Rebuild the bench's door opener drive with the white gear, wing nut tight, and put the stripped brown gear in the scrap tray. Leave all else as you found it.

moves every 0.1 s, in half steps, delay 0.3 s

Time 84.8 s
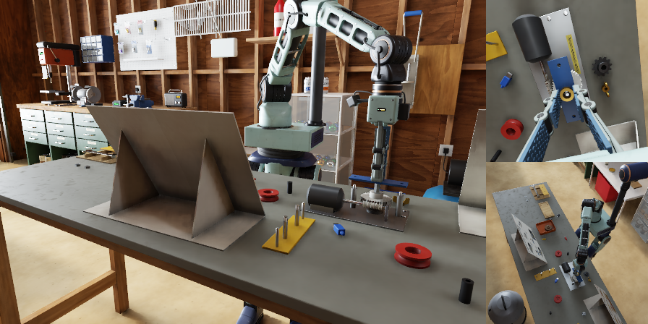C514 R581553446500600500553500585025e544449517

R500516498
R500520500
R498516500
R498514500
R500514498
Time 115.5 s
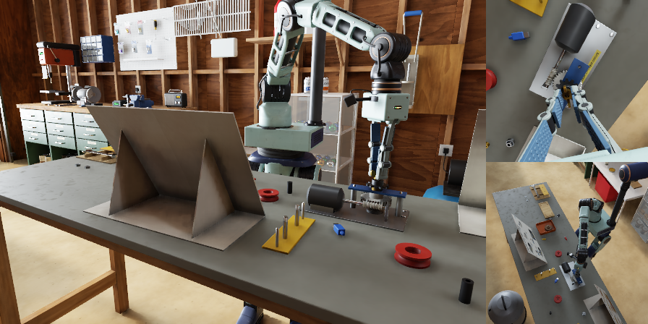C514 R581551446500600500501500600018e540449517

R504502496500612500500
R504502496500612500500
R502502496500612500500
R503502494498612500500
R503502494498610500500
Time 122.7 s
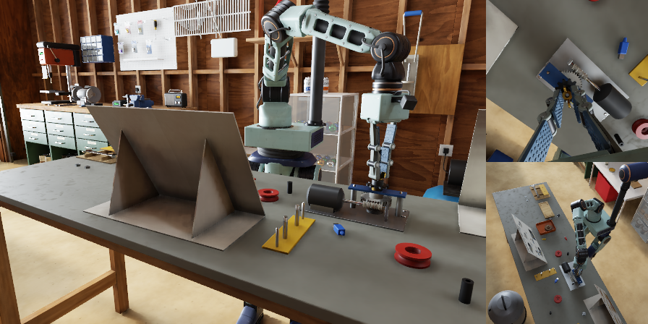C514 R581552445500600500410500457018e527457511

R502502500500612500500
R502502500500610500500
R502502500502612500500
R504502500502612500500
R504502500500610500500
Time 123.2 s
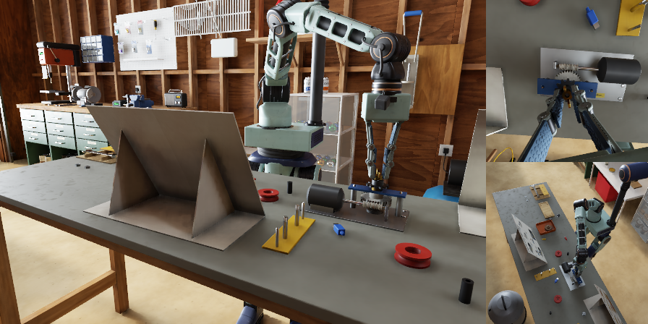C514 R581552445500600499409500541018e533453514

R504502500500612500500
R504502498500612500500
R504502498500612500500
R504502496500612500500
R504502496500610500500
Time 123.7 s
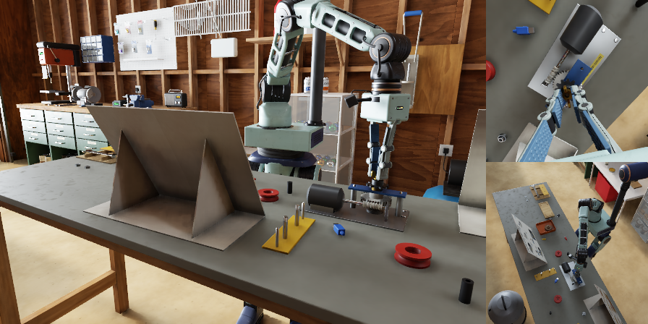C514 R581552446500600500490500599018e540450517

R504502496500610500500
R504502496498612500500
R503502494498612500500
R503504494498610500500
R503504494498610500500
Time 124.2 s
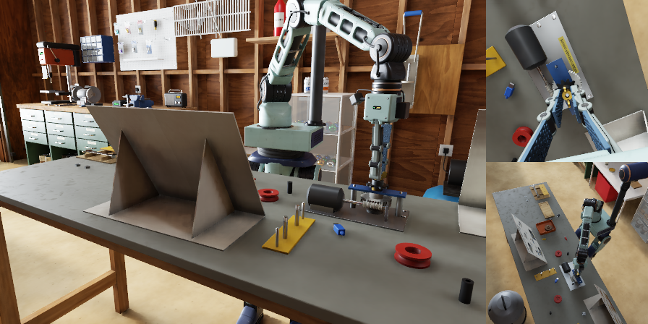C514 R581552446500600501581500559018e548448519

R501504494498610500500
R501504494498612500500
R499504494498614500500
R499504494500612500500
R498504496500610500500
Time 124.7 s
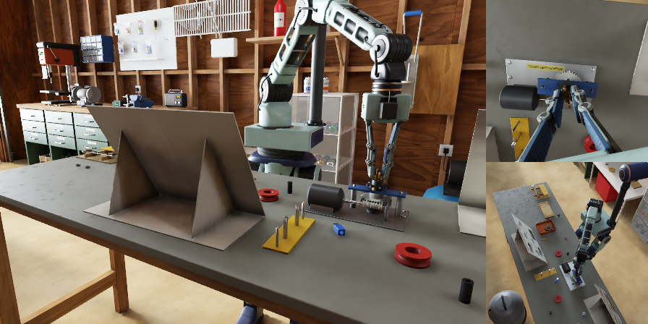C514 R581552446500600500591500459018e555447522

R498504496500610502500
R496504496500612502500
R496504498500612502500
R496504498500610502500
R496504498500612502500
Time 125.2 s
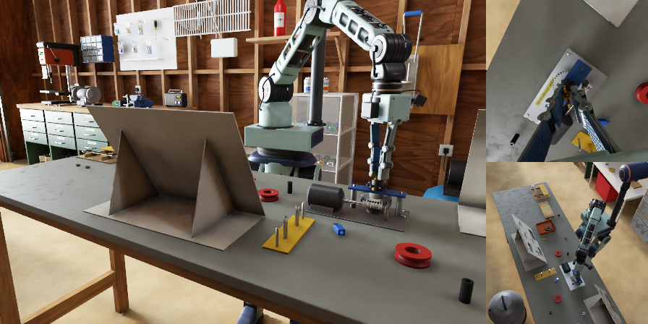C514 R582552446501600500510500401018e562448524

R496504500500612502500
R496504500502606502500
R498504500502564502500
R498504500500522502500
hold
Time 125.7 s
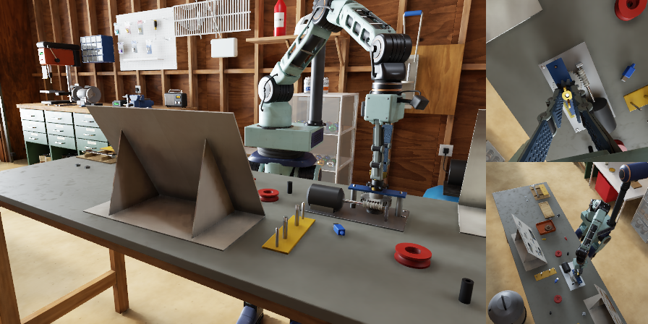C514 R582552445501600499419500441018e569450527

hold
R498504500500500500533
hold
hold
R500500502
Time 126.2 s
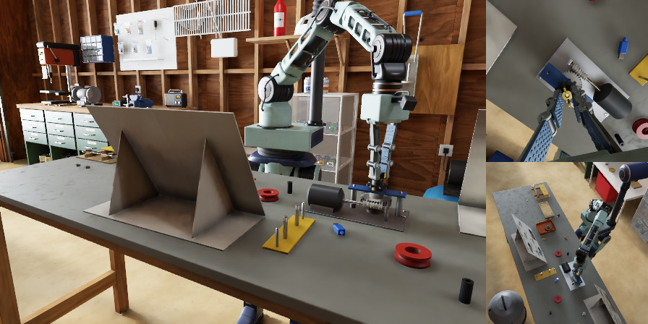C514 R582552445500600499409500458018e570450527

hold
hold
R500500500500492500500
R500500500500452500500
R500500500500412500500
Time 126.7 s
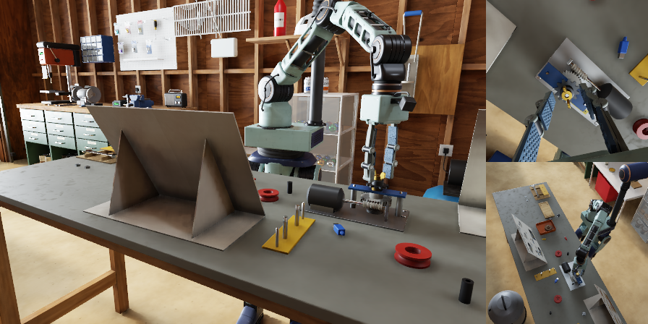C514 R581552445500600499409500458051e570450527

R500500500500390500500
R500500500500388500500
R500498500500390500500
R500500500500390500500
R500500500500390500500
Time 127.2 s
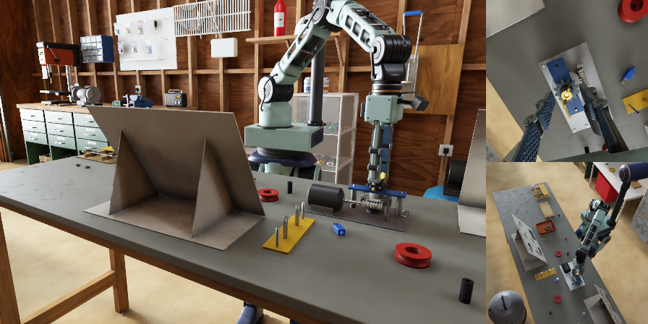C514 R581552446500600500455500411051e564449525

R500500500500388500500
R500500500500390500500
R500500500500390500500
R500500500500390500500
R500498500500388500500
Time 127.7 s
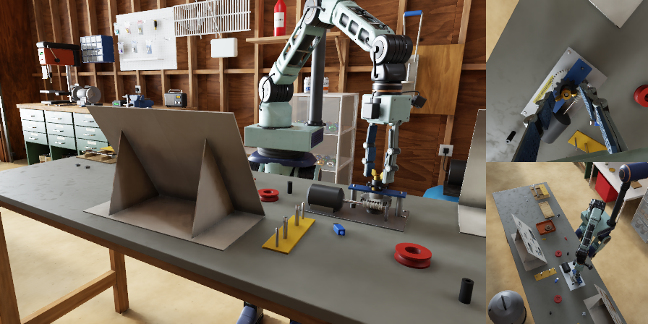C514 R581552445500600500554500416051e557448523

R500500500500390500500
R500500500500390500500
R500500500500388500500
R500500500500388500500
R500500500500390500500
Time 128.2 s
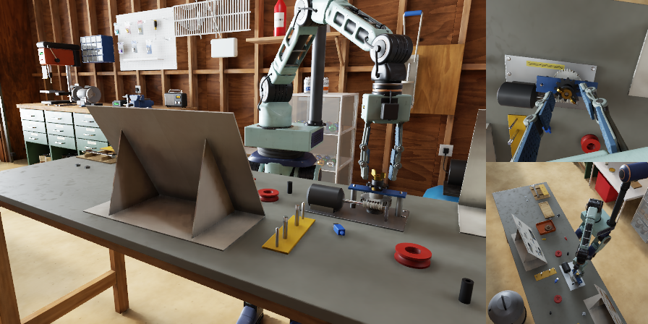C514 R581552445500600500600500505051e550448520

R502500500500388500500
R500500500500390500500
R500500500500388500500
R500500500500390500500
R500500500500388500500
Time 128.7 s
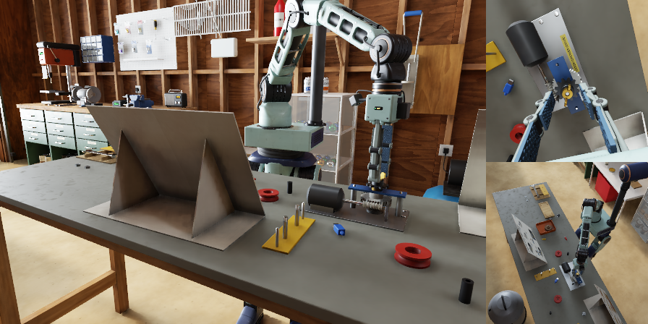C514 R581552446500600500546500589051e543449517

R500500500500388500500
R500500500500390500500
R500500500500390500500
R500502500498388500500
R500500498498390500500
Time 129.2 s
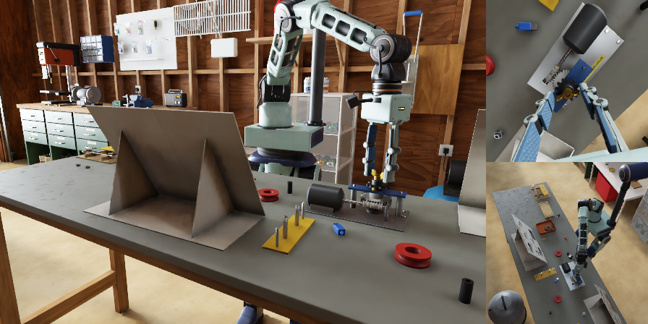C514 R581552445500600500446500584051e536452514

R500500500500388500500
R500500500500388500500
R500500500500396500460
R500500500500434500460
R500500500500478500460
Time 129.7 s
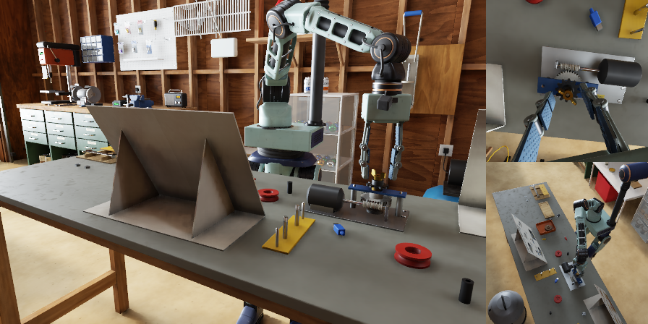C514 R581552445500600500400500496051e529456511

R502500500500498500460
R502500500500500500468
hold
hold
hold
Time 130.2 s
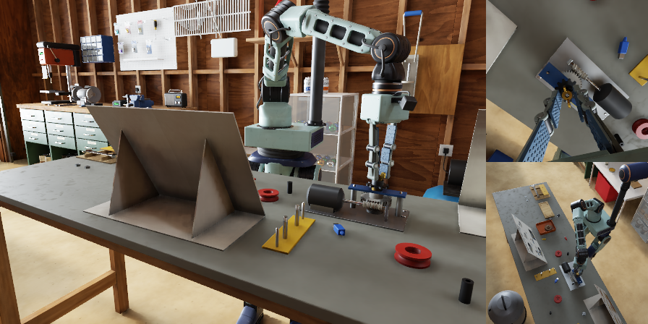C514 R581552445500600500410500457018e528457510

hold
hold
R500500500500546500500
R500500500500590500500
R500500500500608500500
R502502500500606500500
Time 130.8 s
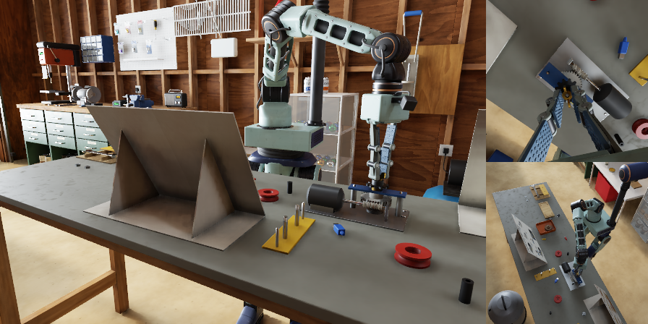C514 R581552445500600500408500460018e528457511

R502502500500608500500
R502502500500606500500
R502502500500606500500
R504502500500606500500
R504502498500608500500
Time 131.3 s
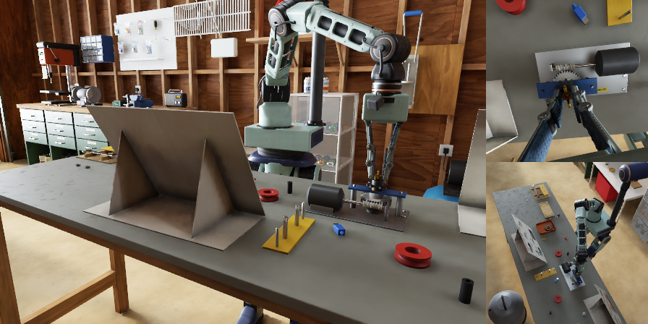C514 R581552445500600500417500556018e535452514

R504502498500606498500
R504502498500608498500
R504502498500608500500
R504502496500608500500
R504502496500606500500
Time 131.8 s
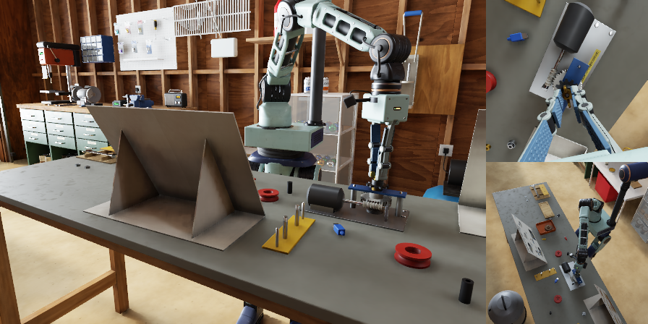C514 R581552446500600500502500600018e541449517

R504502496500608500500
R502502496500608500500
R500502498500608500500
R500502500500608500500
R500502500500608500500
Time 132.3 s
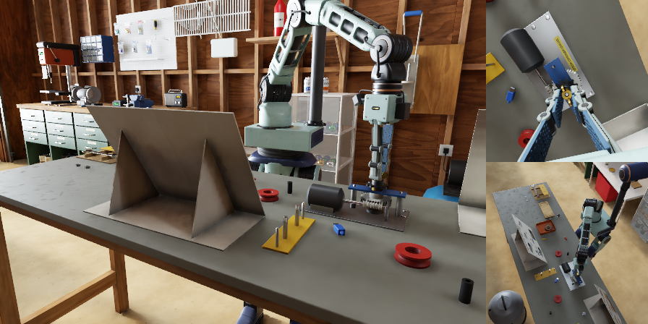C514 R581552445500600500586500552017e548448519

R500502502500606500500
R502502500500610500500
R502502500500606500500
R500502500500568500500
hold
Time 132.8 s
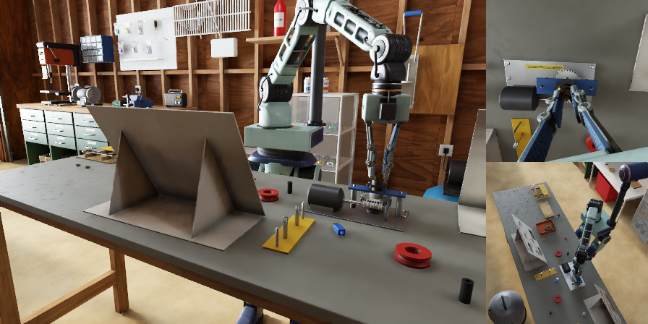C514 R581552446500600500590500457018e555447522

hold
hold
R500502500500510498535
hold
hold
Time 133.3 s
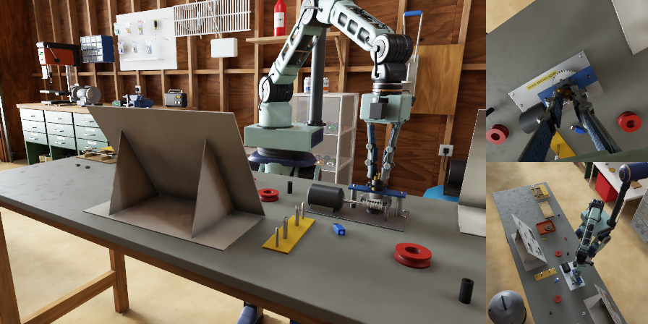C514 R581552446500600500570500428019e557448523

hold
hold
hold
R500490500
R500472500
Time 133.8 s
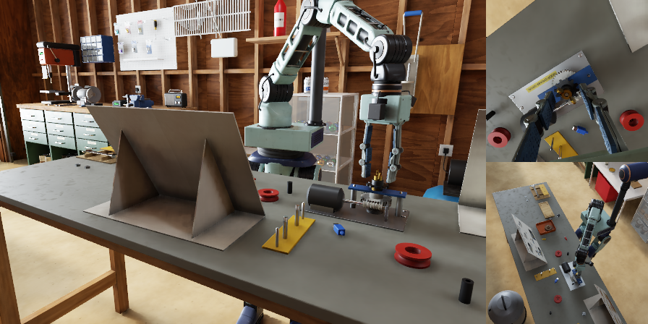C514 R581552446500600500567500426054e557448523

R500448504
R497426512
R491422531
R481434560
R478454572500500502500
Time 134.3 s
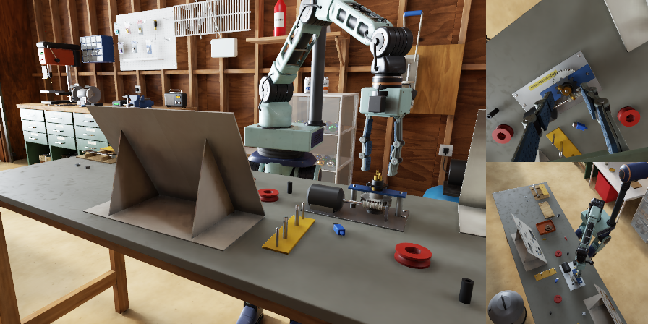C514 R581544446500600500567500425054e555443526

R479468564
R485482543
hold
R500500502
hold
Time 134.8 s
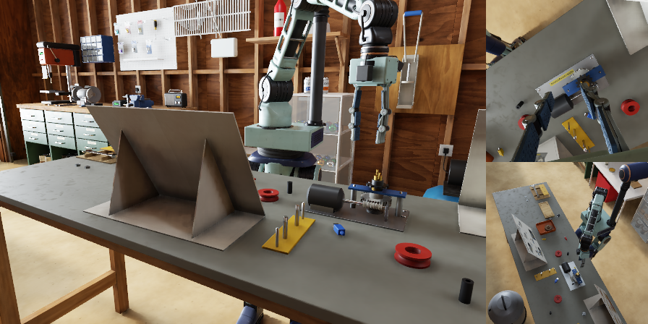C514 R576530461500600499567499425054e550431541

hold
hold
hold
hold
hold
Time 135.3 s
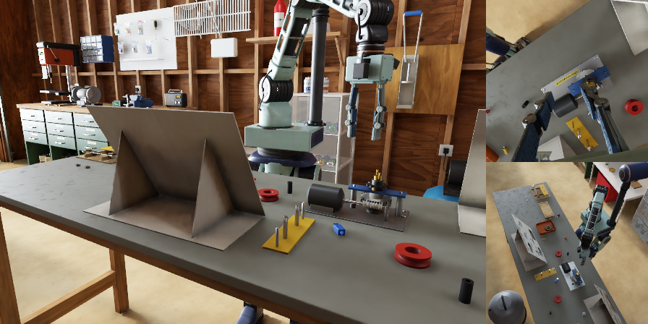C514 R576530462500600500567500425054e550431541

hold
hold
hold
hold
hold
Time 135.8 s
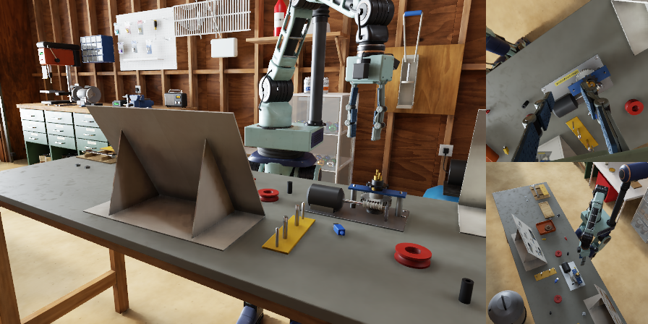C514 R576530462500600500567500425054e550431541

done
